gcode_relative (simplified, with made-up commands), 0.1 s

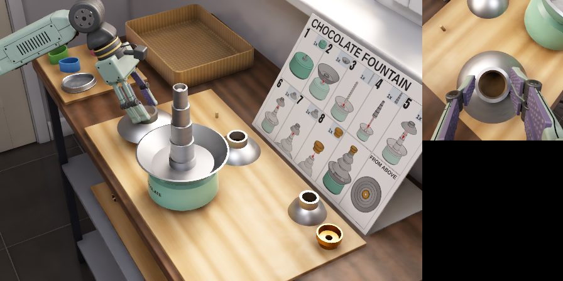R 759 37 947, 23 -43 -87, -88 -47 0, 52. Base. Camera 95 -932 1767, 52 58 -62, 74 -67 0

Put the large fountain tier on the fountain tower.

G91 G1 X-2.0 Y-2.3 Z23.8 A0.0 B0.0 C-3.1 S42.7
